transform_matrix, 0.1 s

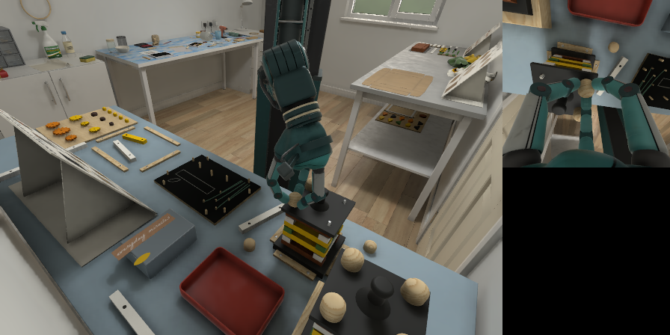R 505 84 159, 0 0 -100, -69 -72 0, 22, tips 0 -19 152, 16 9 152, -18 10 152. Base. Camera 900 75 501, -80 -16 -58, -23 97 3
matrix: 0.721 -0.693 0.000 0.505 -0.693 -0.721 0.001 0.084 0.000 0.000 -1.000 0.159; gripper: 0.022; thumb: 0.000 -0.019 0.152; index: 0.016 0.009 0.152; middle: -0.018 0.010 0.152
base: 0.000 0.000 0.000

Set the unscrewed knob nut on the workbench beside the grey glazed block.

matrix: 0.800 -0.600 0.000 0.505 -0.600 -0.800 0.001 0.084 0.000 0.000 -1.000 0.164; gripper: 0.007; thumb: 0.000 -0.014 0.150; index: 0.009 0.005 0.148; middle: -0.009 0.005 0.148
